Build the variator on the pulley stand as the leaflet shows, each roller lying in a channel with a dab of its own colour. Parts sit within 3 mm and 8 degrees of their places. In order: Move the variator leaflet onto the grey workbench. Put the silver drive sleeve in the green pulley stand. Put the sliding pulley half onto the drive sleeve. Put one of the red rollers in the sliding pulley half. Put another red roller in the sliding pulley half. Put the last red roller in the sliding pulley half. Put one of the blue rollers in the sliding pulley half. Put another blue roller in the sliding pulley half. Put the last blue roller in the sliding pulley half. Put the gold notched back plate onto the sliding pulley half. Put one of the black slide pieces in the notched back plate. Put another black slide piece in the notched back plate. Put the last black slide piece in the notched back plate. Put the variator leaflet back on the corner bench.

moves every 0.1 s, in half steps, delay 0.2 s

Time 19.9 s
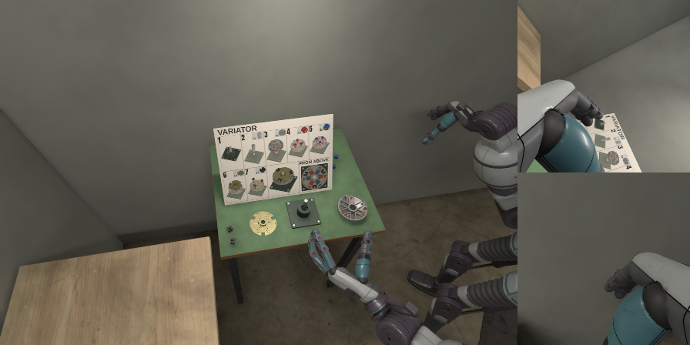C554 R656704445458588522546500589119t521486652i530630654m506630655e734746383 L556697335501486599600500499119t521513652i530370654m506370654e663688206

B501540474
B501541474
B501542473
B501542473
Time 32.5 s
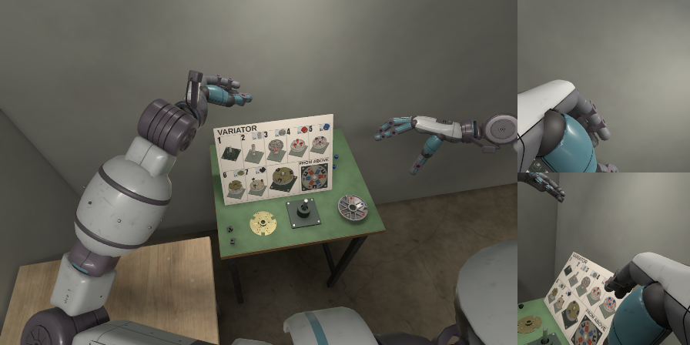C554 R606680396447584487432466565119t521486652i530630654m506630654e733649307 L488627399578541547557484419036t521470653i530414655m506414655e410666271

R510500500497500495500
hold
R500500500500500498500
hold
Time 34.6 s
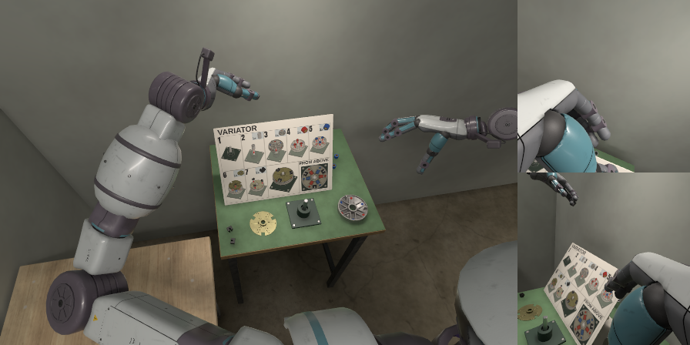C554 R610680396452586485430472566119t521486652i530630654m506630654e734646307 L494638414581551527546472416036t521470653i530414655m506414655e415665288

L537522543485520511500e527468570
L540520542485520513500e529462568
L538522540484520515500e529460568
L539512538486520515500e532454567
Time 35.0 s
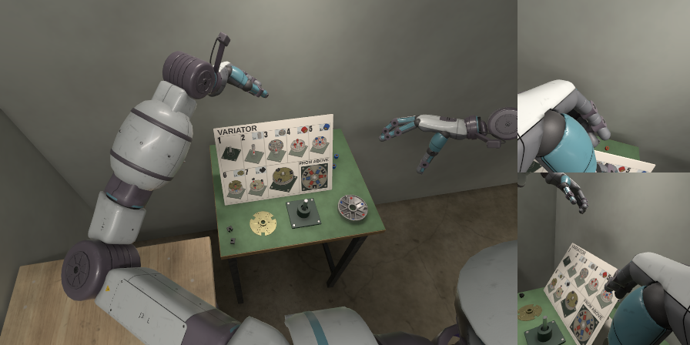C554 R610680396452586485430472566119t521486652i530630654m506630654e734646307 L500643422580559510536466413036t521470653i530414655m506414655e420660302

L538512533486520515500e533450563
L536506531486520515500e532446559
L533502528488520516500e533442555
L529500525488520516500e533442553
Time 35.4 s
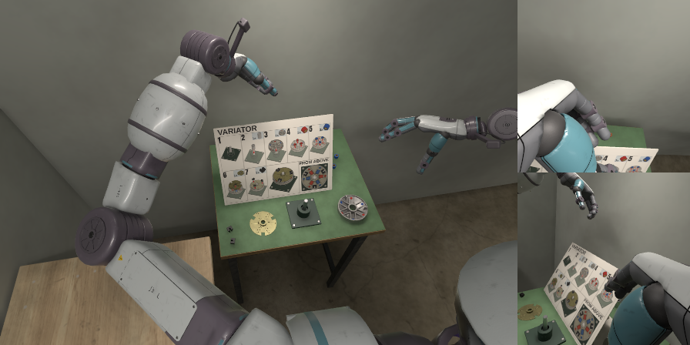C554 R610680396452586485430472566119t521486652i530630654m506630654e734647307 L508647429574567492527460413036t521470653i530414655m506414655e427652315

L524492522490518516500e532440546
L518490521490516516500e531440542
L516488518493514515500e531442536
L513486515493514513500e528446531
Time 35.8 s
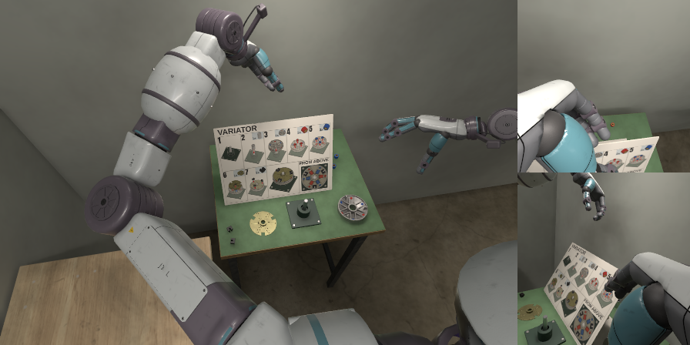C554 R610681396452586485430472566119t521486652i530630654m506630654e734647307 L513647433564573477520455413036t521470653i530414655m506414655e433640326

L509484512495512513500e527448527
L506484510495510513500e524454522
L504482509495508511500e523456518
L503484507496506509500e519462515
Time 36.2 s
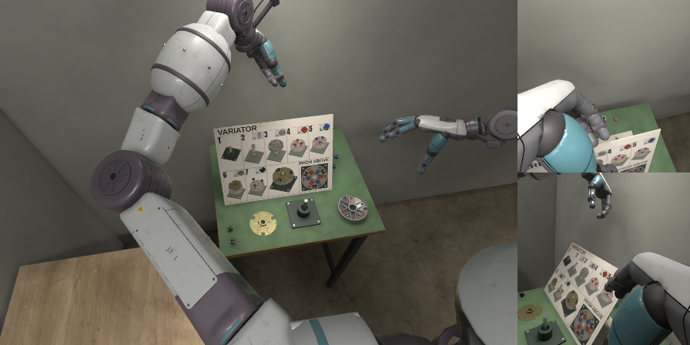C554 R610681396452586485430472566119t521486652i530630654m506630654e734647307 L515644435555577467516452414036t521470653i530414655m506414655e439629333

L501488506496506507500e516470512
L499490504e510478509
L500492502500502502500e507486506
L500496500500502502500e504492501
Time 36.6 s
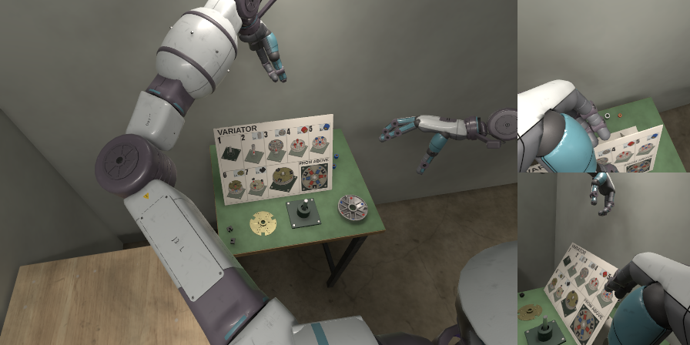C554 R610681396452586485430472566119t521486652i530630654m506630654e734647307 L515641437549579462515450415036t521470653i530414655m506414655e443621336

hold
hold
hold
R500500500
R500512500498500500500e500514502 L500514502e502526509
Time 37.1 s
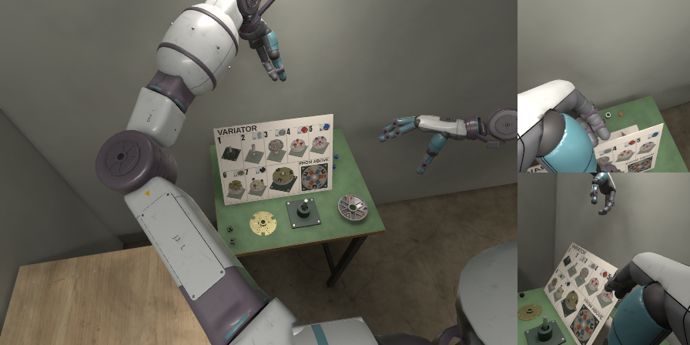C554 R610681396452586485430472566119t521486652i530630654m506630654e734646307 L515641437548579461514450415036t521470653i530414655m506414655e444619337

R500532500e499538504 L499536504498500500500e501564521
R500552500496500501500e501562506 L501562506496500499500e499602533
R500560502e503574505 L501568506496500499500e496616534
R501558504e503574503 L499560504e497614530
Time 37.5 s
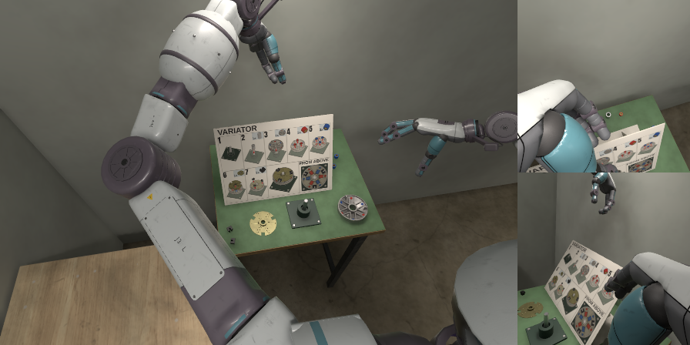C554 R610685395452586484430473566119t521486652i530630654m506630654e733649308 L515645437548579461514449415036t521470653i530414655m506414655e445624338

R500548500500500500500e503564503 L500546498e498596526
R501544496e503560505 L501542494e501588523
R500538498e503556503 L501534496e501576521
R500538500502500500500e502556502 L498536498e503574521
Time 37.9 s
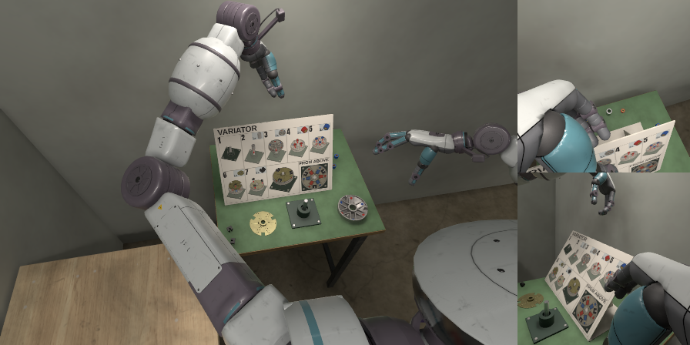C554 R610697396452586483430474567119t521486652i530630654m506630654e734664308 L515658438548578460514448416036t521470653i530414655m506414655e444647344

R500538502e502556500 L500538500e504572519
R500538502e502556500 L500536500e506570520
R500536500e500558500 L500532498502500500500e508570518
R500532500502500500500e500556500 L503528497e511564517
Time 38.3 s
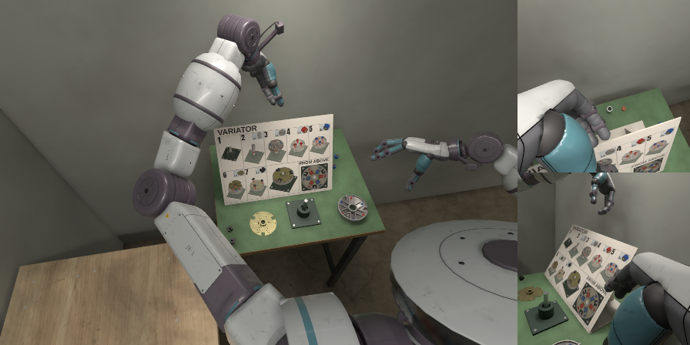C554 R610705396452586484430473566119t521486652i530630654m506630654e735675309 L515666437548578460514449415036t521470653i530414655m506414655e444663348

R500530498e500556500 L501528496e511560517
R500524500e500558502 L500522498e514558520
R500516500e496554501 Le518550521
R500504502502500500500e496534501 L502498500502502500500
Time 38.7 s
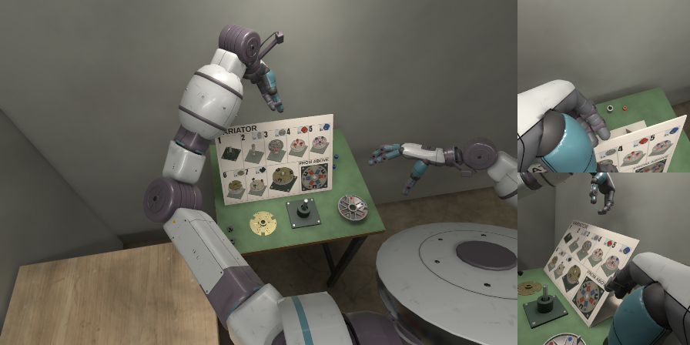C554 R610711396452586485430473566119t521486652i530630654m506630655e734686309 L515672437548579461515449415036t521470653i530414655m506414655e445676351

R502498500
hold
hold
hold
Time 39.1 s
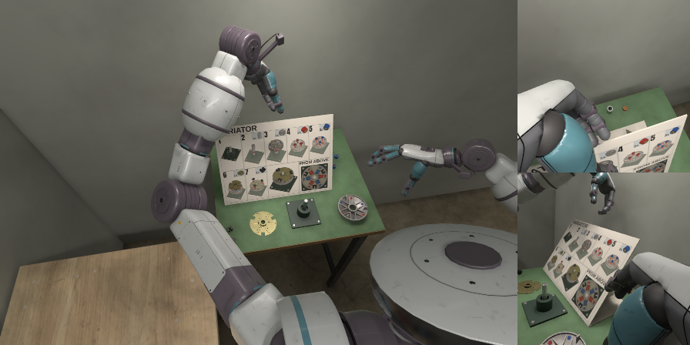C554 R610712396452586486430472566119t521486652i530630654m506630654e734694309 L515672437547579462514450414036t521470653i530414655m506414655e448682354

L496510509t500499500i500501500m500501500
L494516517t501497500e495494497
L493528523500498500500t501494499i500504499m500502499e487486493
L490536524t500499500i500501500m500501500e480484487
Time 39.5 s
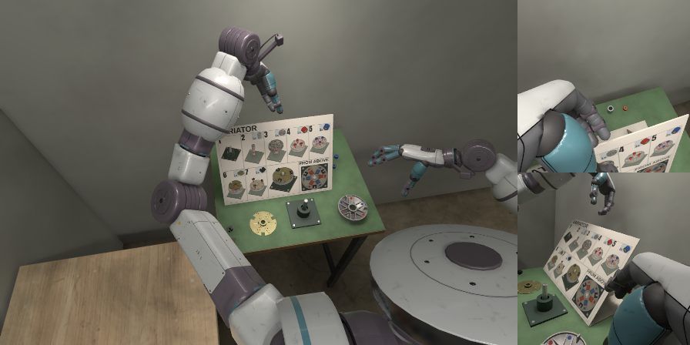C554 R610712396452586486430472566119t521486652i530630654m506630654e734693309 L515673438547579462514450414035t521470653i530414655m506414655e448682354

L490554518e475494482
L492564508500498500500t500503501e478514481
L497568493e479530477
L502562482
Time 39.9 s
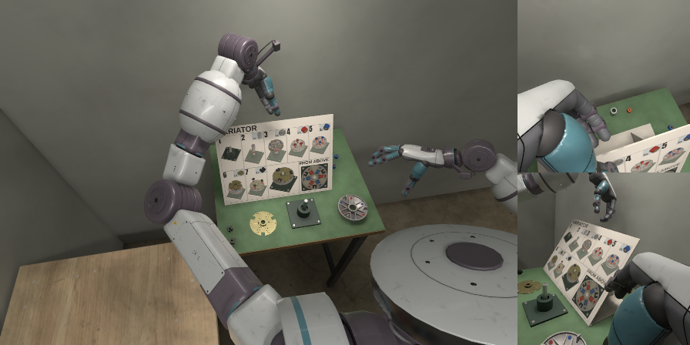C554 R610712396452586486430472566119t521486652i530630654m506630654e734693309 L513681442547579462515450415032t521467653i530416654m506415655e445680352

R500500500 L503552478
L503542478
L504532484
L501524488
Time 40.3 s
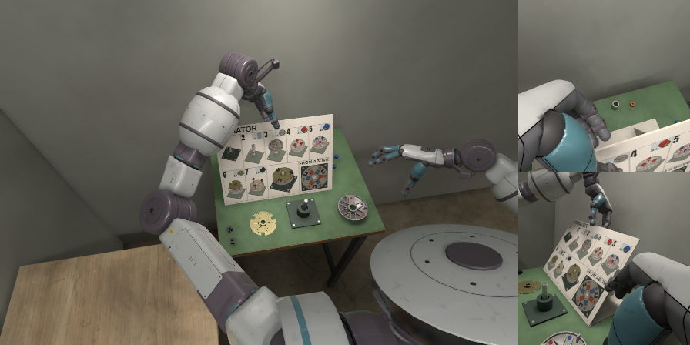C554 R610712396452586486430472566119t521486652i530630654m506630654e734693309 L513693439548579462515450415033t521469653i530416654m506415655e441686347

L499514494
hold
hold
hold
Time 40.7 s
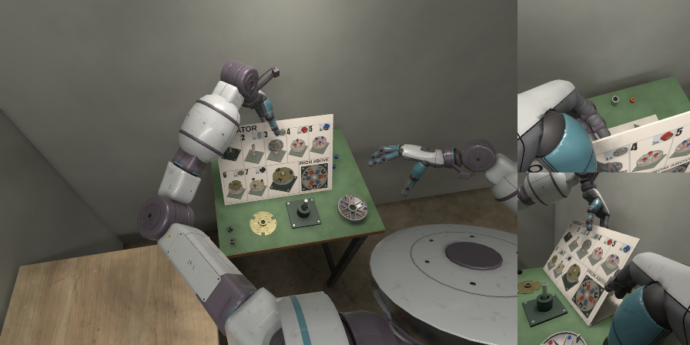C554 R610712396452586485430472566119t521486652i530630654m506630654e734693309 L513697436548579462515450415033t521469653i530416654m506415655e439689344

Lt500496500i500503500m500504500
Lt500494500i500505500m500505500
Lm500505500
Lt500495500i500505500m500505500
Lt500496500i500505500m500505500
Lt500496500i500505500m500505500
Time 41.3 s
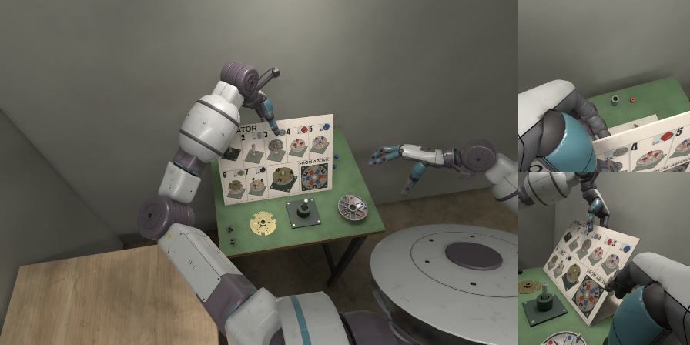C554 R610712396452586485430472566119t521486652i530630654m506630654e734693309 L514697436548579462515450415024t522464653i530420655m506420655e439689344

Lt500495500i500505500m500505500
Lt500495500i500505500m500505500
Lt500495500i500505500m500505500
Lt500495500i500505500m500506500
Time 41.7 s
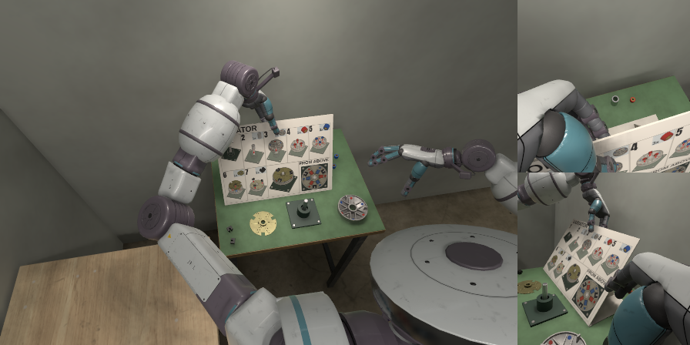C554 R610712396452586485430472566119t521486652i530630654m506630654e734693309 L514697436548579462515450415014t522459653i530425655m506426655e439689344

Lt499495500i500505500m500506500
Lt499495500i500506500m500500499
Lt500497500
Lt501496498i500503498m500503498
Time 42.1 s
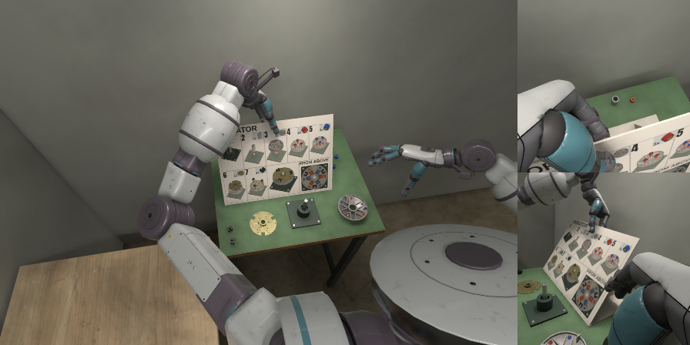C554 R610712396452586485430472566119t521486652i530630654m506630654e734693309 L513697437548579462515450415002t522454654i530431655m506432655e439689344

Lt501491497i500506497m500505499
Lt501488495i500508496m500506498
Lm500504499
L500498498m500504499
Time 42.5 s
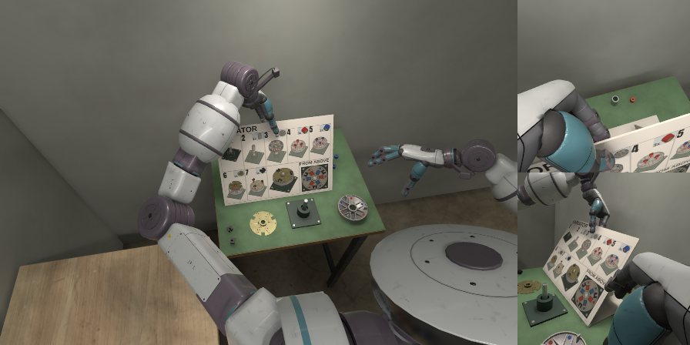C554 R610712396452586485430472566119t521486652i530630654m506630654e734693309 L514697436548579462515450415000t522452653i530433655m506432654e439690344

L502494490504500499500
L505488479508500500500
L506482466514500501500
L508478455518500504500
L509474445522500503500
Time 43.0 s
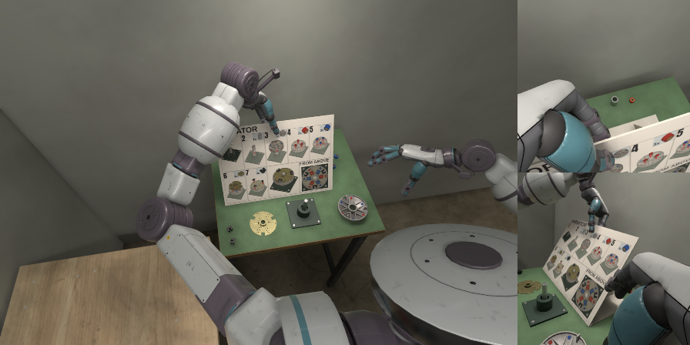C554 R610712396452586485430472566119t521486652i530630654m506630654e734693309 L514696435548580464515452413000t522452653i530433654m506433654e437690343

L510474437526500504500
L509478441524500503500
L507478450520500503500e468496462
L500472471m501505498
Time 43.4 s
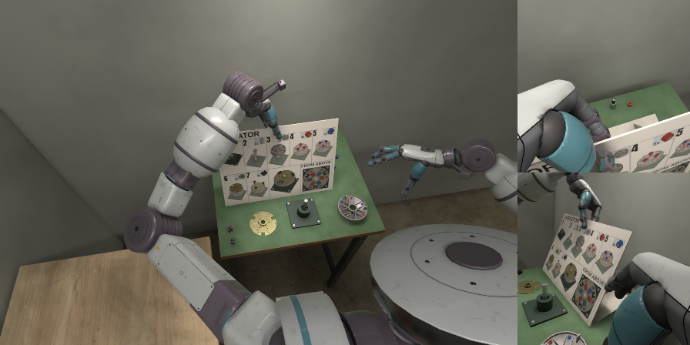C554 R610712396452586485430472566119t521486652i530630654m506630654e734693309 L516692425545586477517467407000t522452653i530433654m506433655e430691335

L497460487502498498500
L485444493498494500500
L473432484500492500500
L448426468500486500500
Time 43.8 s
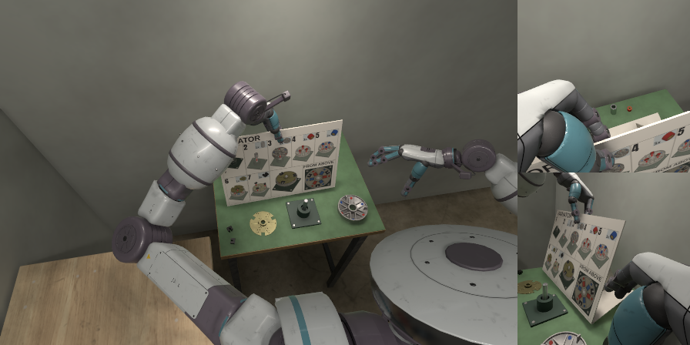C554 R610712396452586486430472566119t521486652i530630654m506630654e734693309 L516686418544589486518476405000t522452653i530433654m506433655e426690330

L431430451500480500500
L417444440498476500500
L413458433498476500500e446470422
L409472430498476500500e445472409
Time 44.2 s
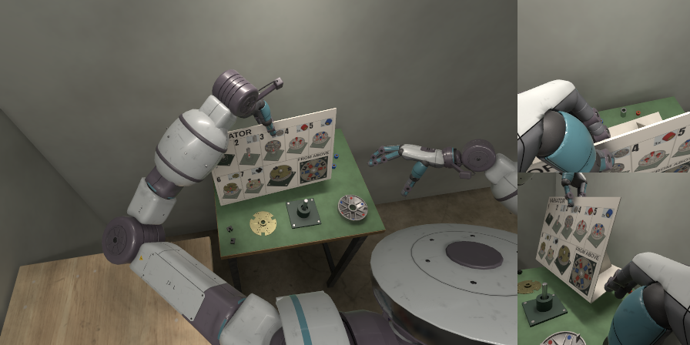C554 R610712396451586485430472566119t521486652i530630654m506630654e734693309 L507673413545589490527476407000t522452653i530434654m506433655e422683326

L410476428500476500500e445474399
L410484426498476500500
L411488424498476500500
L411490424498476502500
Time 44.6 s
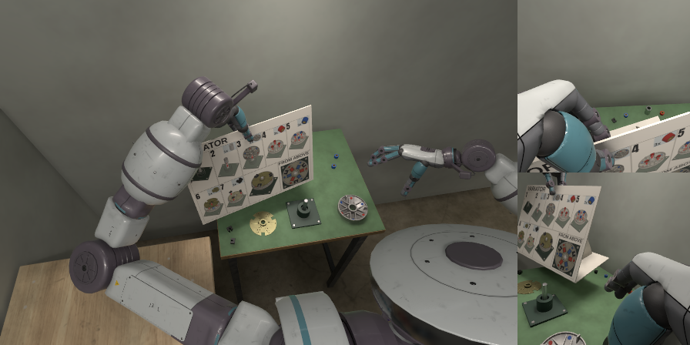C554 R610712396451586485430472566119t521486652i530630654m506630654e734693309 L490666400547588498542476413000t522452653i530433654m506433655e410678308

L413492423498476502500
L413494423498478500500
L414498421500478500500
L415498421500478500500
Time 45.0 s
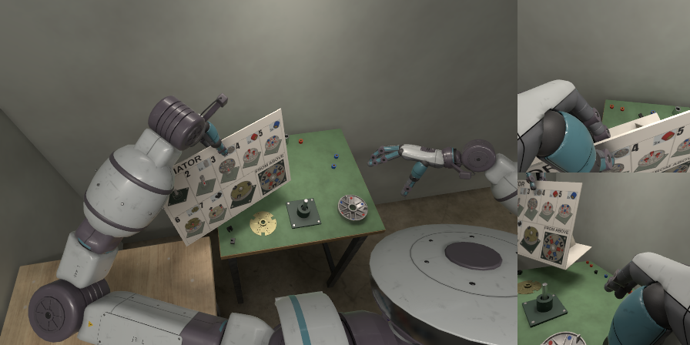C554 R610712396451586486430472566119t521486652i530630654m506630654e734693309 L472664385546588506557476421000t522452653i530433654m506433655e402672284

L419498422500478500500
L419500422498478500500t502489497i499506498m500505497e517414336
L417502422498478500500e531420339
L416502419500478500500e542434345
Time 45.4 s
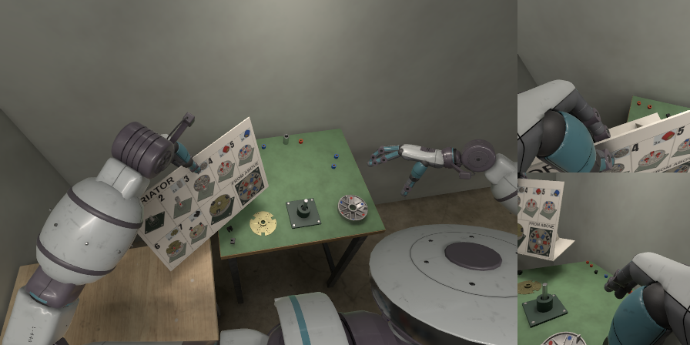C554 R610712396451586486430472566119t521486652i530630654m506630654e734693309 L455664369545588513568476431000t522452653i530433654m506434655e399659251

L416504417500478500500
L418504418500478500500
L418506418500478500500
L420506418500478500500e559474395
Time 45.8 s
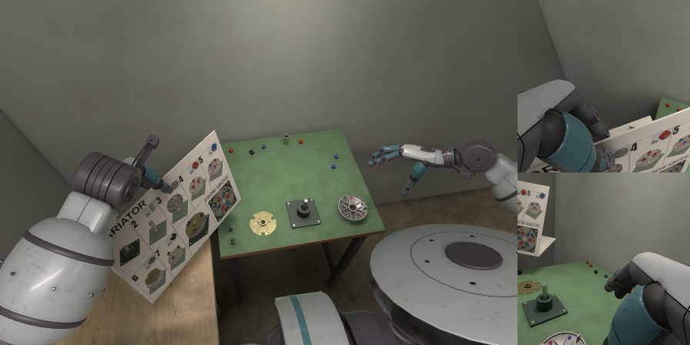C554 R610712396451586486430472566119t521486652i530630654m506630654e734693309 L438665353543588520578475442000t522452653i529433655m506434654e407645219

L420508418498480502500e557484404
L420510418498480502500e557490414
L420512418500480502500e557492421
L421512416500478500500e556500427
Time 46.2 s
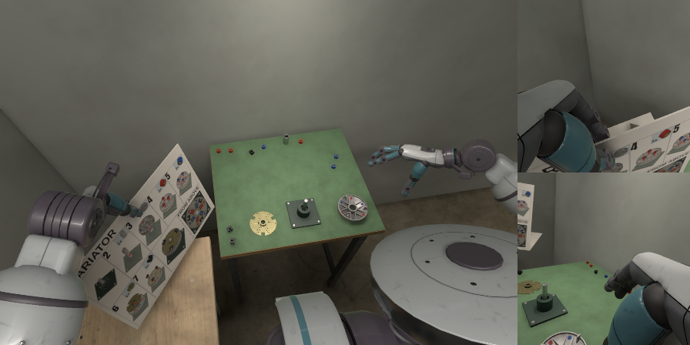C554 R610712396451586486430472566119t521486652i530630654m506630654e734693309 L422666337539588526586475455000t522452653i529433655m506434654e419639197

L421514416500478500500e547516437
L426520419498480500500e544520444
L429522424498482502500e542512450
L438526432498484502500e538508458
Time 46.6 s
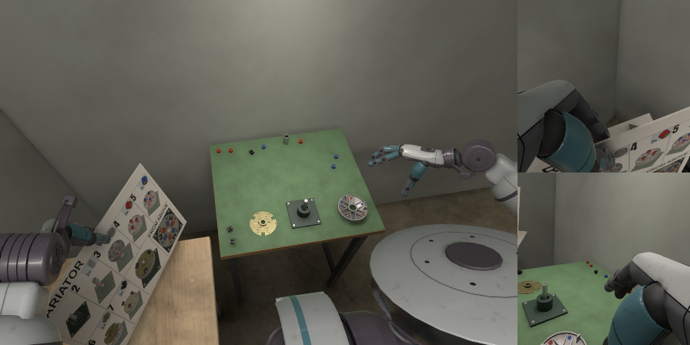C554 R610712396452586485430472566119t521486652i530630654m506630654e734694309 L405669320535588532591475468000t522452653i529433655m506434654e430639182

L446524440500486502500
L458528451500488502500
L467530464500492500500
L479530477500496500500
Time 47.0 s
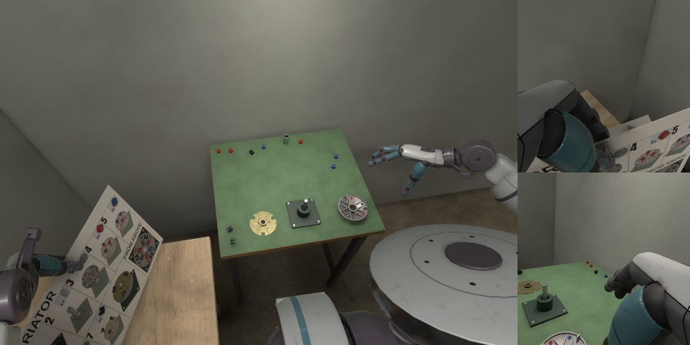C554 R610712396452586486430472566119t521486652i530630654m506630654e734693309 L392674306531588535594475478000t522452653i529433655m506434654e438642173

L487526487
L486518497498498498500
L479510501497498493500
L468508507497500487500
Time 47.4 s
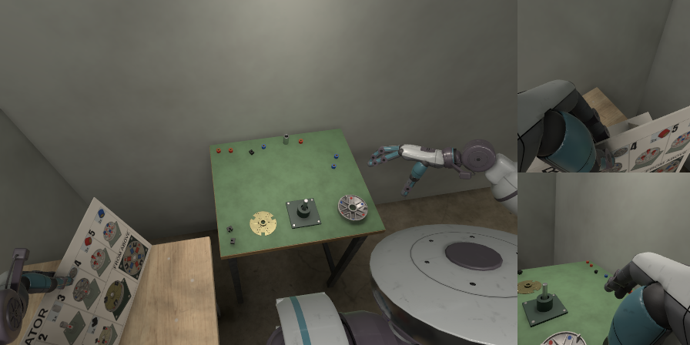C554 R610712396452586485430472566119t521486652i530630654m506630654e734693309 L387680300530588537595475482000t522452653i529433655m506434654e441643169

L459512509496500483500
L450518511496500481500e458508540
L446520510495500478500
L451520509494500480500e462492542
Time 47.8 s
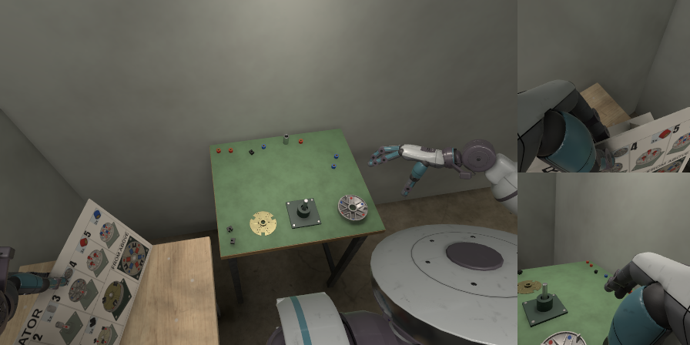C554 R610712396452586486430472566119t521486652i530630654m506630654e734693309 L382683301537586535593467483000t522452653i529433655m506434654e437643174

L457518509496500483500e469484538
L470514505497500487500
L479510503498500489500
L487506501
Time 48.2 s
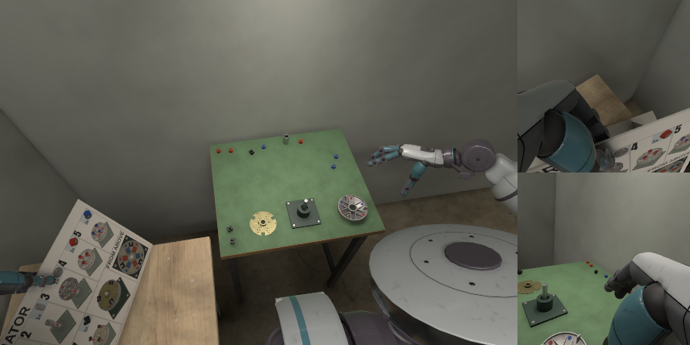C554 R610712396452586486430472566119t521486652i530630654m506630654e734693309 L372687303549581532587454484000t522452653i529433655m506434654e429642182

hold
hold
hold
hold
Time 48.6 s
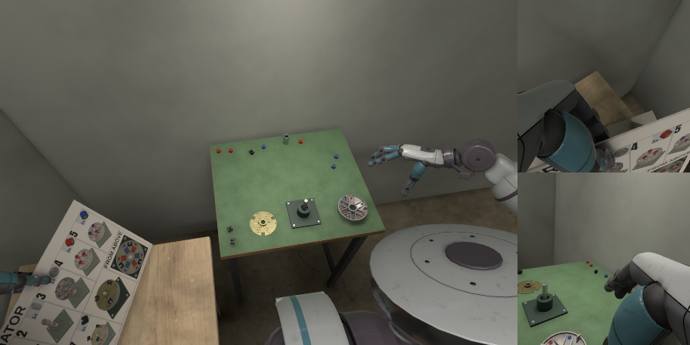C554 R610712396452586485430472566119t521486652i530630654m506630654e734693309 L369688303553579532585449484000t522452653i529433655m506434654e427643185

L502504500
L500508500
L500512500
L500514500t500489496m500506497
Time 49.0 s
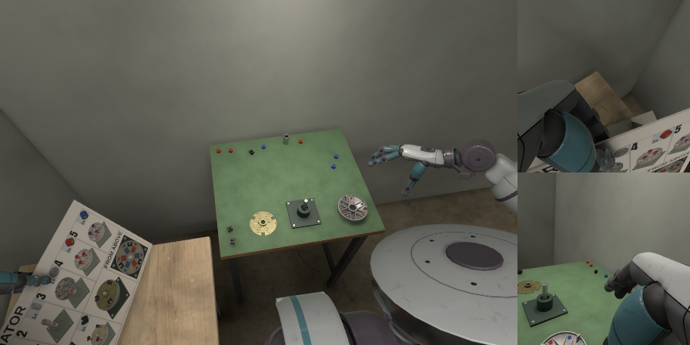C554 R610712396452586485430472566119t521486652i530630654m506630654e734693309 L369689303553579532585450484000t522452653i529433655m506434654e427643185

L500498500
hold
hold
hold
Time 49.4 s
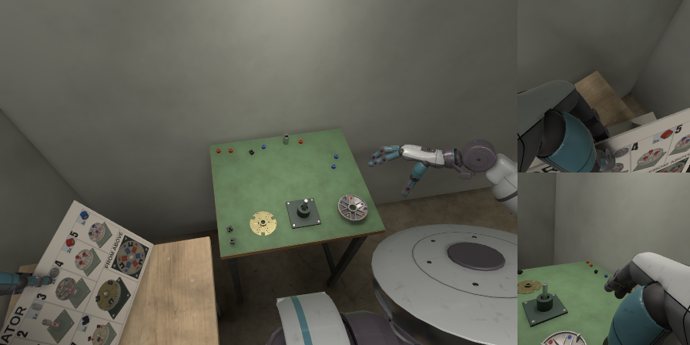C554 R610712396452586485430472566119t521486652i530630654m506630654e734693309 L369689303553579532585450484000t522453653i529434654m506435653e427643185

hold
hold
L502500500t500494498i500503499m500503499
Lt500499500i500501500m500501500
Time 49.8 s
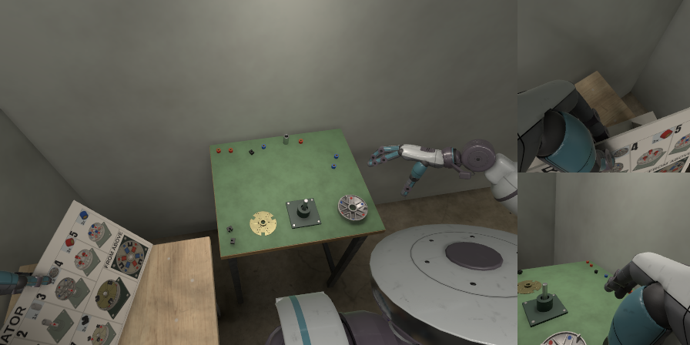C554 R610712396452586485430472566119t521486652i530630654m506630654e734693309 L369689303553579532585450484000t522453653i529434654m506435654e427642185

Lt500501500i500499500m500499500
hold
Lt500501500i500499500m500499500
Li500499500m500499500
